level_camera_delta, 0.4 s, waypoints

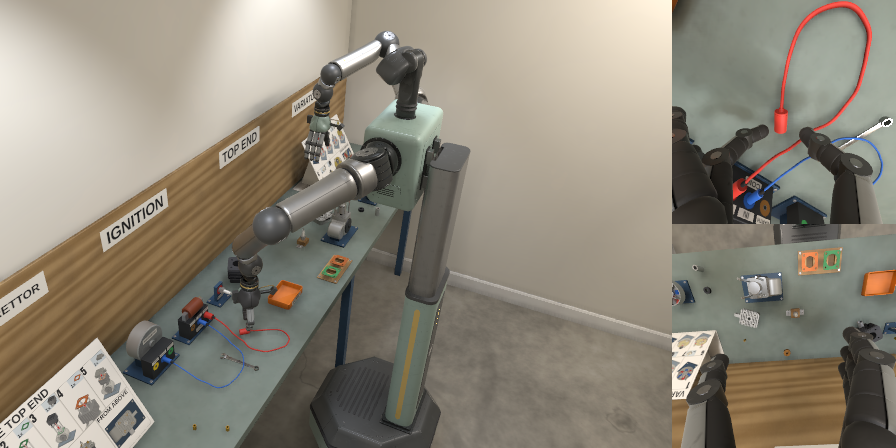R 0 935 2005, 0 100 0, -39 0 -92, 126, tips 0 -75 145, 23 74 147, 0 74 147, -23 74 147. L -211 1303 1409, -6 100 -3, 31 -1 -95, 35, tips 0 27 145, 23 -102 129, 0 -25 146, -23 -100 132. Base. Camera 1362, 4 54 84, 100 -7 0

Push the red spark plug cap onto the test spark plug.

R500501501500500500500 L496534504500497501491t500497500i500500500m500505500r500496496 B500500500
